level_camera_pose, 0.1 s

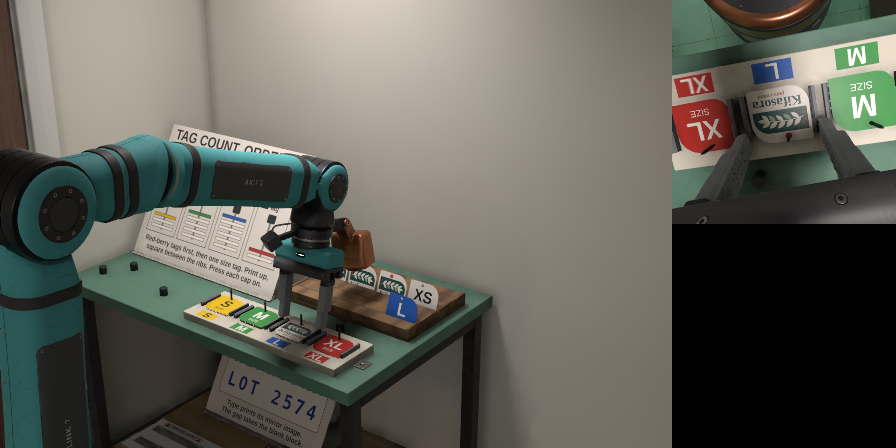R -71 748 1488, -13 97 -18, -81 0 58, 67. Camera 786, -1 37 93, 100 2 0
R482687622487597482419500558067

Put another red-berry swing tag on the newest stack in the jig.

R483686624488598483419500558074
